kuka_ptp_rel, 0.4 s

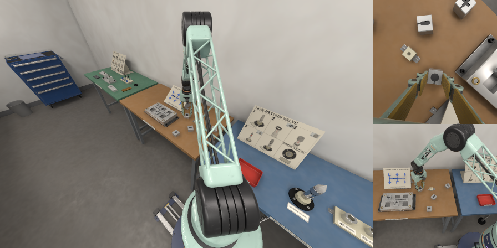R joints 42 55 90 0 35 15, 676 -576 44, 0 0 -100, 83 56 0, 47. Torso joints 224. Camera 36 148 819, 49 -54 -69, -74 -67 0

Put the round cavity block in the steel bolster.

PTP_REL {A1 -1.44, A2 -2.67, A3 -2.15, A4 0.34, A5 5.02, A6 -21.82}
GRIP(37.9)
